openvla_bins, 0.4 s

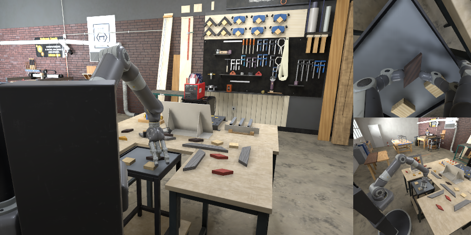R -119 220 1291, 1 98 19, 38 17 -91, 32, tips 0 -30 158, 30 115 164, 0 26 160, -30 115 164. Base. Camera 543, 1 -97 -24

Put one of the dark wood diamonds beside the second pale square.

128 129 128 128 128 128 48 128 128 128 128 128 128 128 129 129 128 128 128 128 128 128
